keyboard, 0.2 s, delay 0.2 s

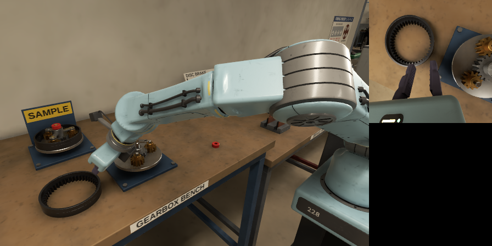R -206 341 487, -56 80 20, 31 -2 95, 31. Base. Camera 431, 0 42 91, 100 -1 0

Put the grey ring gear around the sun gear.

> a31 f11 s26 q7 l2
